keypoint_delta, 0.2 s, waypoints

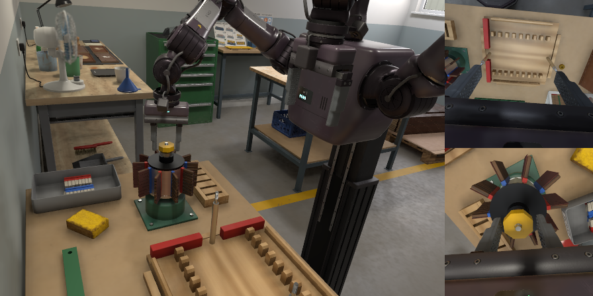R -119 393 820, 0 100 0, -99 0 -12, 51. L 183 185 599, 0 100 0, 46 0 -89, 110. Base. Camera 609, 4 43 90, 100 -9 0

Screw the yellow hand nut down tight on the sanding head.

R500501500460499495539499505 L500500500500500500500500500 B500500500
